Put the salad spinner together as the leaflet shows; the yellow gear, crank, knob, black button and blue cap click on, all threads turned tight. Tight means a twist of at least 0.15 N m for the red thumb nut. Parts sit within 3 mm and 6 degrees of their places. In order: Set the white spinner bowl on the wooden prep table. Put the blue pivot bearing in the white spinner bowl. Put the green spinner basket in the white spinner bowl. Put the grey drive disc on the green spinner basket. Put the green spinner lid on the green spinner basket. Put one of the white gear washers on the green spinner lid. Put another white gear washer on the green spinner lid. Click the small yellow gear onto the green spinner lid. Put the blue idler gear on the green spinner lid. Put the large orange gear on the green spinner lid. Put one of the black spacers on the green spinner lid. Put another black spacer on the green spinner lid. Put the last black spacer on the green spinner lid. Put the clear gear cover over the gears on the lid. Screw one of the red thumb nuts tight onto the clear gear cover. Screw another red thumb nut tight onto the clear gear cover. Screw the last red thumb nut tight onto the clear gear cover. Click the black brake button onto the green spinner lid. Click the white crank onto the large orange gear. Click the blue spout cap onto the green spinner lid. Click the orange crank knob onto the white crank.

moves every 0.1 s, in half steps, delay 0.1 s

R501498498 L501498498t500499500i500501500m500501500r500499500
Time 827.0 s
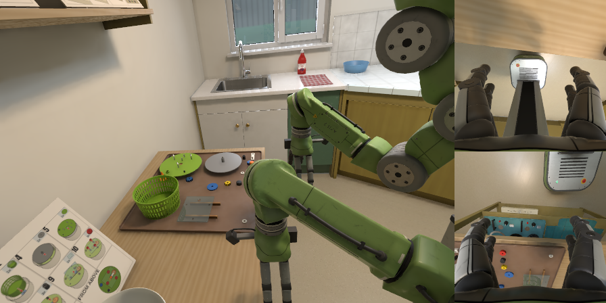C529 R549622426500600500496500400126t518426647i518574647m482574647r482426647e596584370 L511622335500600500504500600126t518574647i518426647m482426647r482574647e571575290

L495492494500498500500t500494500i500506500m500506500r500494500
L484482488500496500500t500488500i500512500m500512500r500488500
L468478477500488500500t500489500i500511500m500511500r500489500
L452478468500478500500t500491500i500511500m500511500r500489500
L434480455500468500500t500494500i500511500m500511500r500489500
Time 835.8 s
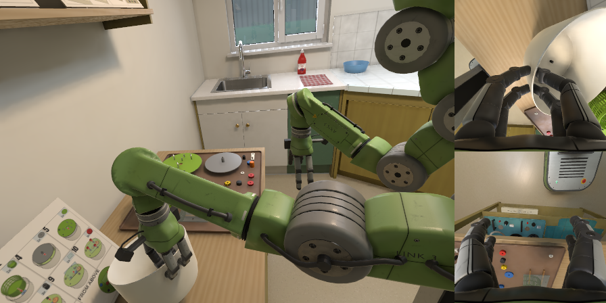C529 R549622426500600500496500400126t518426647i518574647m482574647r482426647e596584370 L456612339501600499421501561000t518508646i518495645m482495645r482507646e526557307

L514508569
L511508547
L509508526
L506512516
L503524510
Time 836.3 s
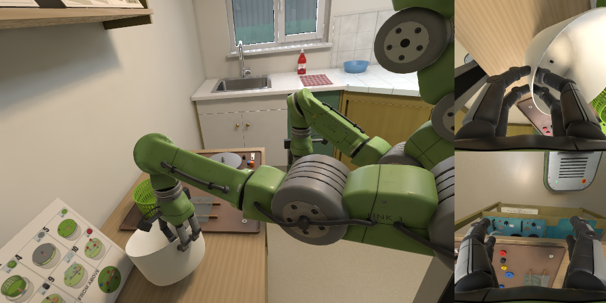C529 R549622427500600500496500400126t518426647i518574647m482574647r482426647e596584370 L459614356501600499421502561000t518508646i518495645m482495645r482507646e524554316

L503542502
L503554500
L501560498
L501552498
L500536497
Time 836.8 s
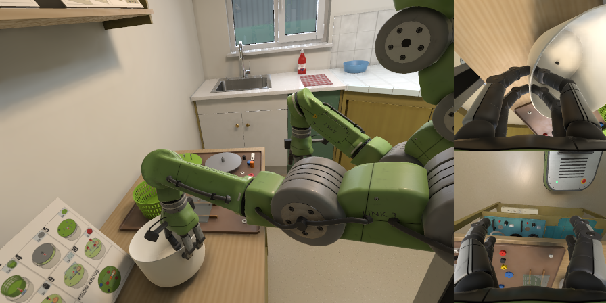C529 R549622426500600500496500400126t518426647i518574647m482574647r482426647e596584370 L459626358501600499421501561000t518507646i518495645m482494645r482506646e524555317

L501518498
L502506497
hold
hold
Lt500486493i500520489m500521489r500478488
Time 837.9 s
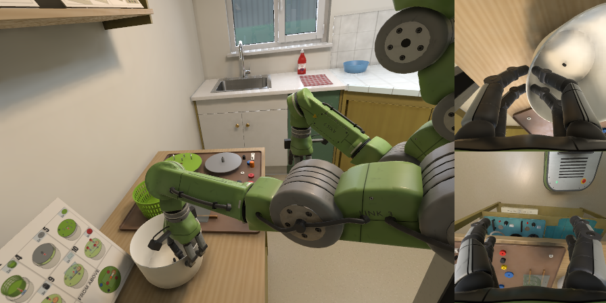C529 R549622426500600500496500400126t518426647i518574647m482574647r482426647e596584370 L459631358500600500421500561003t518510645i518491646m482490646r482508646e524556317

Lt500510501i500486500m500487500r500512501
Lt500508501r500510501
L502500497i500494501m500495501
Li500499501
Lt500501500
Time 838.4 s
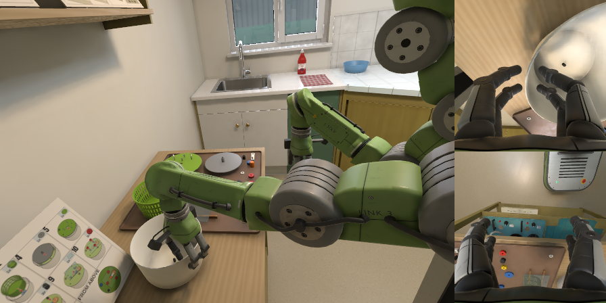C529 R549622427500600500496500400126t518426647i518574647m482574647r482426647e596584370 L459631358500600500421500561026t518520646i518478646m482478646r482520646e524556317

L504492498i500501500m500501500
L504478498
L504464498
L502452497
L500458490
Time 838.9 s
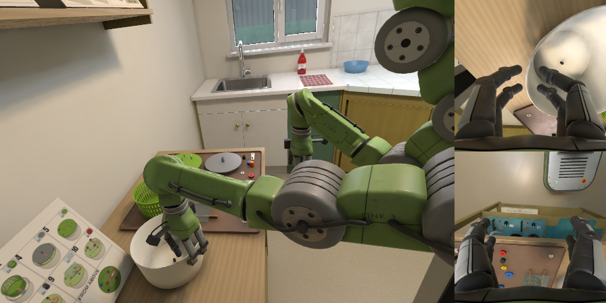C529 R549622426500600500496500400126t518426647i518574647m482574647r482426647e596584370 L459626358500600500421500561026t518521646i518478647m482479647r482521646e524556317

L491472479500496500500
L486486458500492500500
L482488440500488500500
L487488426501486498500
L494488419500486500500
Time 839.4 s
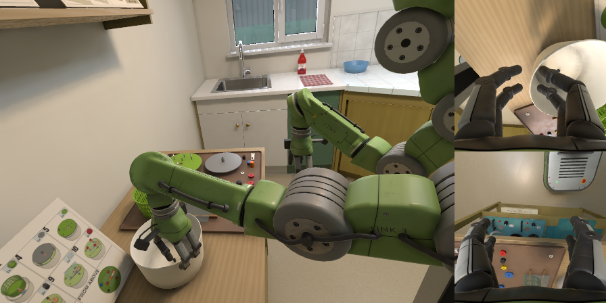C529 R549622427500600500496500400126t518426647i518574647m482574647r482426647e596584370 L455620349500600500417500556026t518521646i518478647m482479647r482521646e524557313

L504488416498486499500
L515490414498486499500
L523492413498486499500
L534494411498486499500
L546494412498486499500
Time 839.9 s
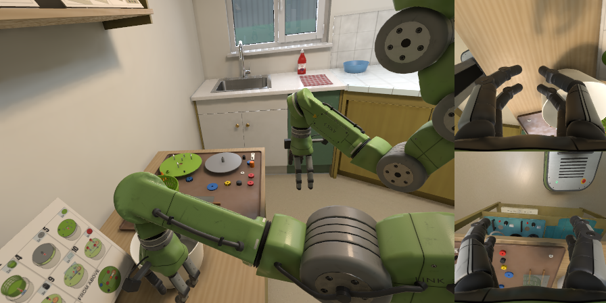C529 R549622426500600500496500400126t518426647i518574647m482574647r482426647e596584370 L458618327500600500411500545026t518521646i518478647m482479647r482521646e529565301

L556496412498486499500
L564496415498486499500
L571498423500486497500
L564500438500488497500
L552500456500492497500
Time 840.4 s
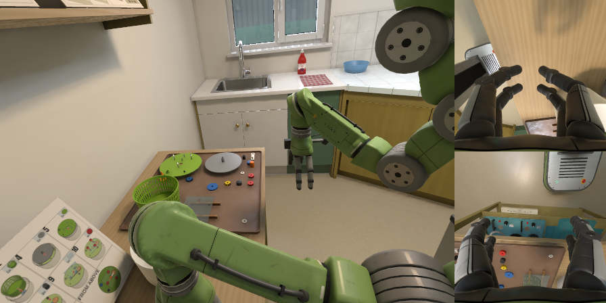C529 R549622426500600500496500400126t518426647i518574647m482574647r482426647e596584370 L473617306499600501406499533026t518521646i518478647m482479647r482521646e545573289

L531500473498496499500
L514500488
hold
hold
L503500500
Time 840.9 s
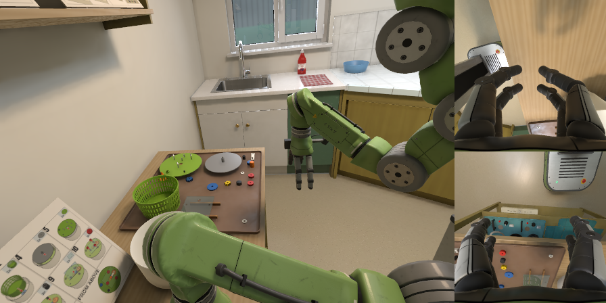C529 R549622426500600500496500400126t518426647i518574647m482574647r482426647e596584370 L479617301500600500405500531026t518521646i518478647m482479647r482521646e552575286

B501498498
B505492491
B510483480
B516473469
L496500512498500499500 B521464460
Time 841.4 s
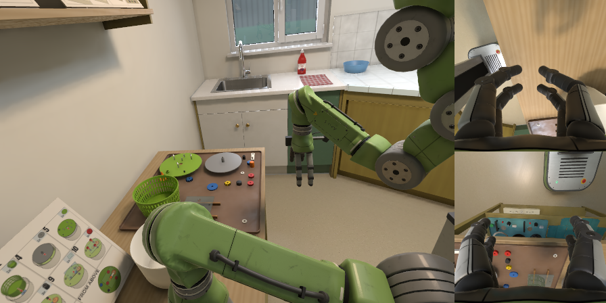C529 R551621431500600501492501400126t518426647i518574647m482574647r482426647e595584374 L476617309500600501406499534026t518521646i518478647m482479647r482521646e549575291

B526456451
B528450444
B531445438
B532441434
B533439432
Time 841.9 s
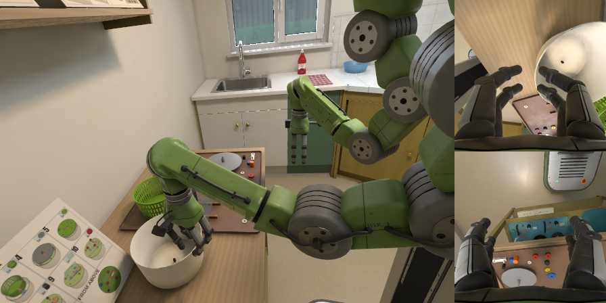C529 R559622468500600500473500404126t518426647i518574647m482574647r482426647e593584400 L462617362501600500414500552026t518521646i518478647m482479647r482521646e532575326

B533437431
B533439432
B532441434
B531445438
B527452446
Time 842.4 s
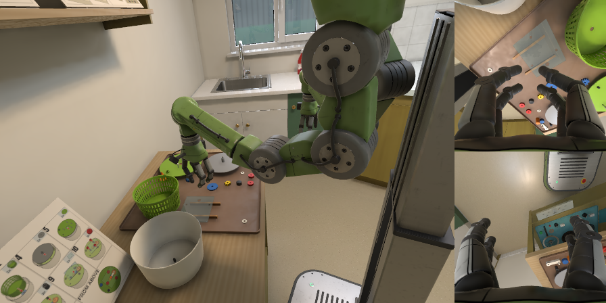C529 R582622509500600500450500413126t518426647i518574647m482574647r482426647e597584434 L462617430500600500429501571026t518521646i518478647m482479647r482521646e520575378

B524458452
B519466462
B515475471
B510484482
B505493491
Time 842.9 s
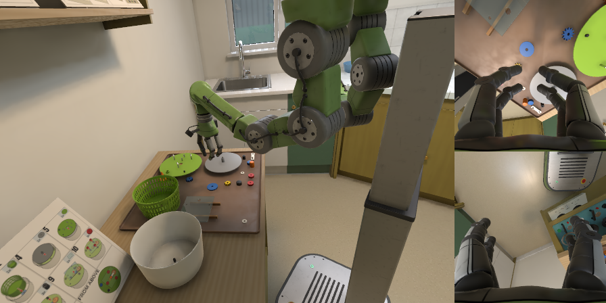C529 R600622530500600500438500421126t518426647i518574647m482574647r482426647e604584455 L470617469500600499440501580026t518521646i518478647m482479647r482521646e520575412

hold
hold
hold
hold
hold
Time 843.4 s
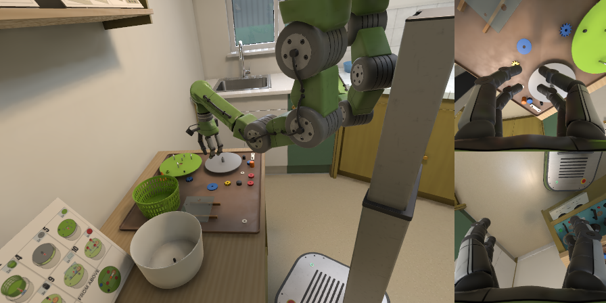C529 R600622530500600500438500422126t518426647i518574647m482574647r482426647e605584457 L469617470500600500441500581026t518521646i518478647m482479647r482521646e520575415

L499514494t500503500i500497500m500497500r500504500
L493530483t500508500i500493500m500492500r500508500
L489550470i500493500
L487562463502502501500r500505500
L487576463
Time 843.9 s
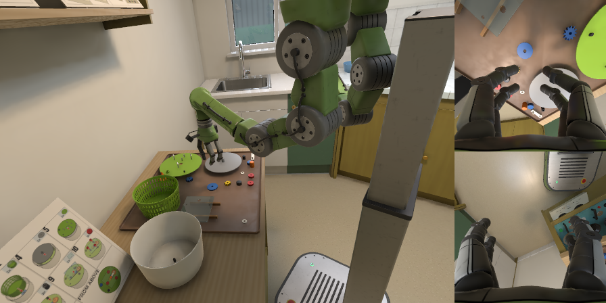C529 R600622531500600500438500422126t518426647i518574647m482574647r482426647e605584458 L468625467500600500441501581039t518528646i518472647m482472647r482527646e520578414

L488578469500502500500
L492570480
L497556488
L499538494
L501522496
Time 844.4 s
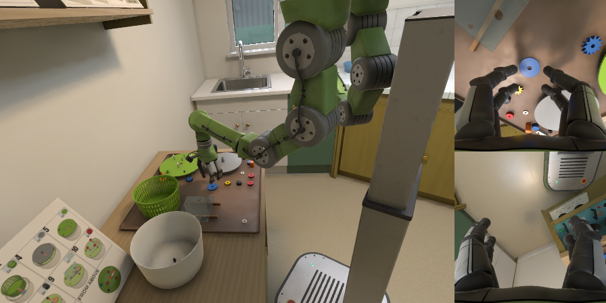C529 R600622530500600500438500422126t518426647i518574647m482574647r482426647e605584458 L466642461501600499442501582041t518529646i518471647m482471647r482529646e522585410

hold
hold
hold
hold
hold
L500508497
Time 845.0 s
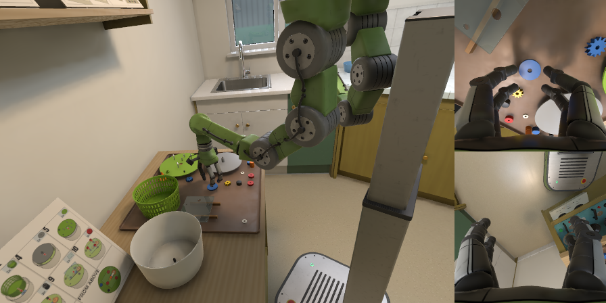C529 R600622530500600500438500422126t518426647i518574647m482574647r482426647e605584458 L466644461500600500442500582041t518529646i518471647m482471647r482529646e522586409

L500518497502502501500
L501528496
L501528496
L501524496
L501514498
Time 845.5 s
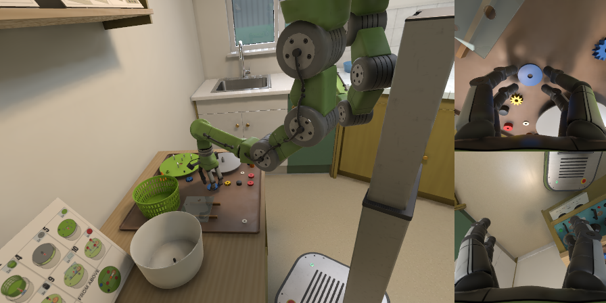C529 R600622530500600500438500422126t518426647i518574647m482574647r482426647e605584458 L465650460500600500443500582041t518529646i518471647m482471647r482529646e522587408

L501508498
hold
hold
Lt500498500i500503500m500503500r500497500
Lt500492500i500508500m500509500r500492500
Lt500489500i500512500m500512500r500488500
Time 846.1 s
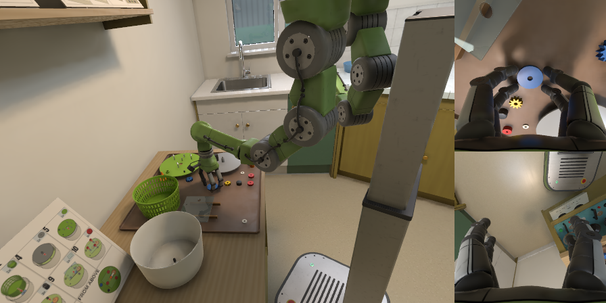C529 R600622530500600500438500422126t518426647i518574647m482574647r482426647e605584458 L465651460500600500443500582039t518527646i518473647m482472647r482527646e522588408

Lt500499500i500502500m500503500r500498500
Lt500497499i500507498m500507498r500494498
Lt500497498i500508497m500508497r500493497
Lt500494498i500509497m500509497r500491497
hold
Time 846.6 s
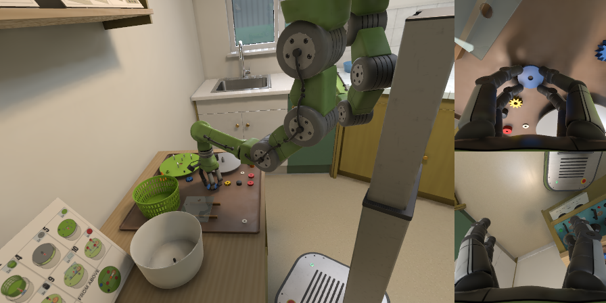C529 R600622530500600500438500422126t518426647i518574647m482574647r482426647e605584458 L465651461500600500443500582023t518520645i518481646m482481646r482520646e522588408

Lt500496500i500507498m500507498r500491498
Lt500496499i500509497m500509497r500490497
Lt500495499i500510497m500510497r500488497
L501500498i500511496m500511496r500488496
L501492498
L501478496t500495498
L493458490
L482442477
